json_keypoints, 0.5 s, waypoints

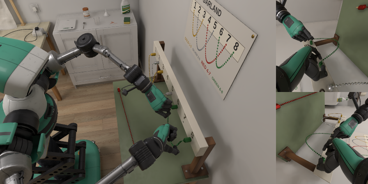R 653 -276 243, 78 -9 -61, 2 99 -13, 16, tips 17 25 107, 17 69 108, 7 43 74, -10 40 66, -21 39 60. L 677 -111 245, 79 6 -61, 1 99 12, 12, tips 18 -27 107, 18 -65 108, 6 -44 63, -10 -43 57, -22 -41 51. Base. Camera 472 -562 869, 10 67 -73, 99 -17 -2
{"right": {"points": [559.5, -265.0, 316.3, 653.1, -294.2, 244.9, 653.8, -258.4, 240.3], "thumb": [16.7, 25.1, 106.8], "index": [16.9, 69.2, 107.9], "middle": [6.6, 43.3, 73.7], "ring": [-9.9, 40.3, 65.7], "little": [-21.4, 39.1, 59.6]}, "left": {"points": [582.9, -118.0, 318.4, 677.5, -94.6, 246.6, 677.1, -126.9, 242.8], "thumb": [17.8, -27.3, 106.6], "index": [17.5, -65.4, 108.0], "middle": [6.5, -44.2, 63.3], "ring": [-9.9, -42.5, 56.8], "little": [-22.4, -41.1, 51.4]}, "base": [0.0, 0.0, 0.000]}

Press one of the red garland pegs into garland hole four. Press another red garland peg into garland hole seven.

{"right": {"points": [526.9, -226.3, 272.0, 608.0, -281.9, 200.8, 619.1, -247.7, 196.0], "thumb": [17.1, 25.6, 106.9], "index": [16.6, 68.9, 108.3], "middle": [6.6, 43.4, 72.4], "ring": [-10.0, 40.4, 64.5], "little": [-21.1, 39.2, 59.3]}, "left": {"points": [538.7, -73.2, 274.4, 619.9, -19.0, 202.4, 630.7, -52.3, 198.0], "thumb": [17.3, -25.2, 107.1], "index": [17.0, -68.6, 107.9], "middle": [6.5, -43.5, 73.3], "ring": [-9.9, -41.0, 63.6], "little": [-21.1, -39.1, 58.4]}, "base": [0.3, -0.1, 0.001]}
